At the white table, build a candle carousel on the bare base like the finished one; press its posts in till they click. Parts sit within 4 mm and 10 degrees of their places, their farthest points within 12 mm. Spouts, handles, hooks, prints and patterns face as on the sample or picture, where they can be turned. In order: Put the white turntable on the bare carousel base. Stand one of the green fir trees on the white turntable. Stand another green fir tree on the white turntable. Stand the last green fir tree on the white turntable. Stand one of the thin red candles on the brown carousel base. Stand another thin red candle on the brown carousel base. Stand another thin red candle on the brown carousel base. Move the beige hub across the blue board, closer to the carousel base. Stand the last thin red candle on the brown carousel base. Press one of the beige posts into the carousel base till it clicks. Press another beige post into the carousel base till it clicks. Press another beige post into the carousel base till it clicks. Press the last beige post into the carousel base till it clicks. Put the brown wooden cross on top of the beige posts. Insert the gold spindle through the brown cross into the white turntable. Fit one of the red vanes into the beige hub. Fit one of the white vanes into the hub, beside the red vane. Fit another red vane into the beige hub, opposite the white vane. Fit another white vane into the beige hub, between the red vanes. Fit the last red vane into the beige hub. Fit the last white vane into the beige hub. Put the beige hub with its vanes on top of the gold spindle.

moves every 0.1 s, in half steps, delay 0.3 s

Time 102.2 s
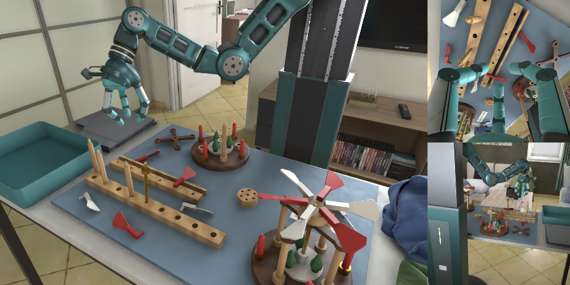C531 R439584417503600500561499579038t500472652i524514652m477514652e508546437

hold
hold
hold
hold
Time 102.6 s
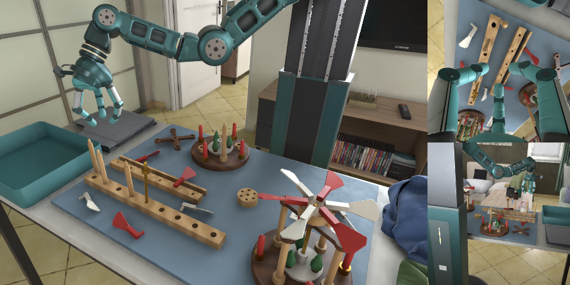C531 R428583414501600500565499576038t500472652i524514652m477514652e503540435

B501500500
B508500500
B519500500
B524500500
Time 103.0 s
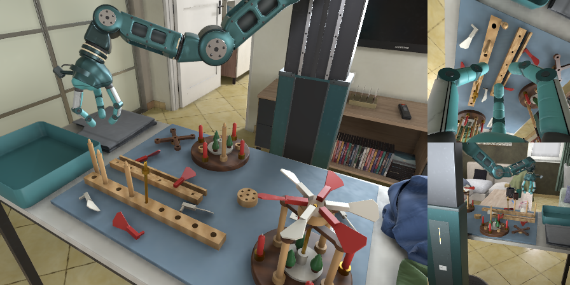C531 R428584414500600500565500576038t500472652i524514652m477514652e503541435

B519500500
hold
hold
hold
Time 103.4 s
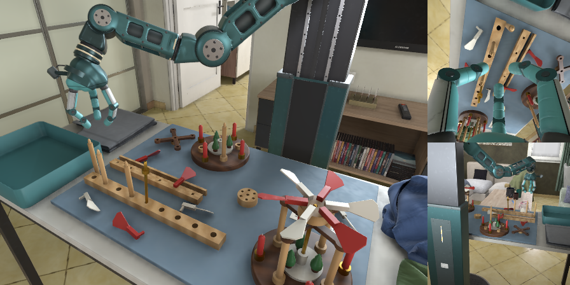C531 R424584408500600500565500576038t500472652i524514652m477514652e499541429

hold
hold
hold
hold
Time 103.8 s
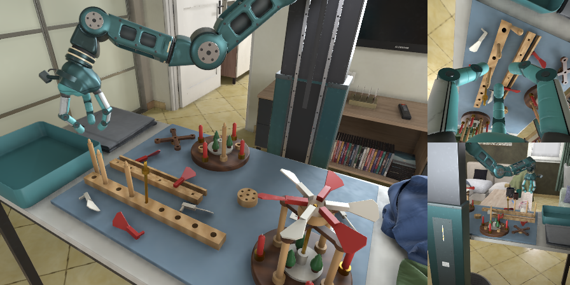C531 R424583408500600500565500576038t500473652i524514652m477514652e499541429

hold
R504496505
hold
R500502500
